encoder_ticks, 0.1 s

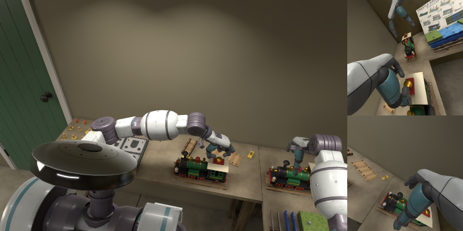R joints 147 97 -107 100 86 -67 4, 601 -682 254, 0 0 -100, 100 -1 0, 114, tips 21 -9 153, 34 126 155, 9 125 155. L joints 105 4 -77 95 67 -64 20, 609 -352 183, 1 -6 -100, -34 94 -5, 19, tips 24 -31 134, 26 -85 135, 9 -55 89. Torso joints 443. Base. Camera -212 -284 1115, 75 15 -64, 21 -98 1
3723,3152,830,3185,3027,1287,2097,114,21,-9,153,34,126,155,9,125,155,3246,2091,1169,3128,2808,1315,2279,19,24,-31,134,26,-85,135,9,-55,89,443,0,0,2048

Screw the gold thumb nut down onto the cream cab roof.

3724,3152,832,3187,3027,1285,2098,113,22,-9,154,34,125,155,9,124,155,3273,2123,1189,3167,2845,1286,2285,18,24,-31,133,26,-85,135,9,-54,92,442,0,0,2048
